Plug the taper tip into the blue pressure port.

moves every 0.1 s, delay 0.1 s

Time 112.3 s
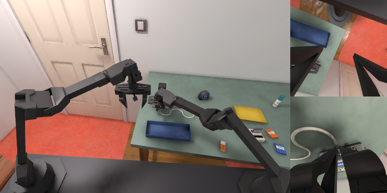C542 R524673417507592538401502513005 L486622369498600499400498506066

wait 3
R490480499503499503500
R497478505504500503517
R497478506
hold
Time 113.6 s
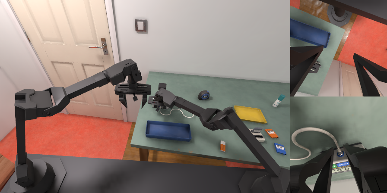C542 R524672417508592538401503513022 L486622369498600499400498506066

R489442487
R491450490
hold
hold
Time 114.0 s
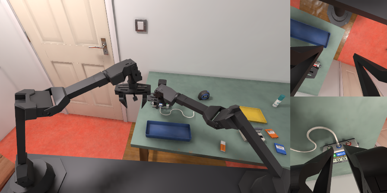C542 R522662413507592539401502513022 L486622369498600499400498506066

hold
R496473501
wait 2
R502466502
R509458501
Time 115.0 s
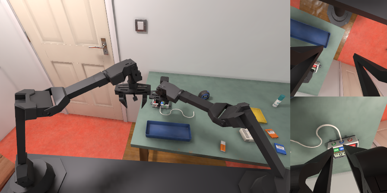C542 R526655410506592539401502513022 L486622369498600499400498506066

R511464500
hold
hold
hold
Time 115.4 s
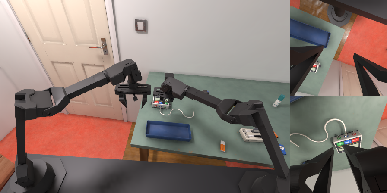C542 R530649409506592539401501513022 L486622369498600499400498506066

hold
hold
hold
hold
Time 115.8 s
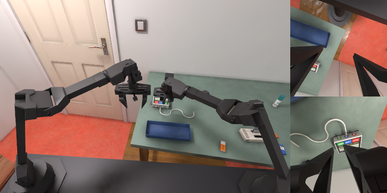C542 R530650409507592539401502513022 L486622369498600499400498506066

hold
hold
hold
hold
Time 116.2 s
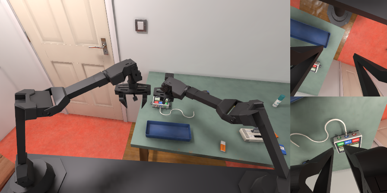C542 R530650409507592539401502513022 L486622369498600499400498506066

done
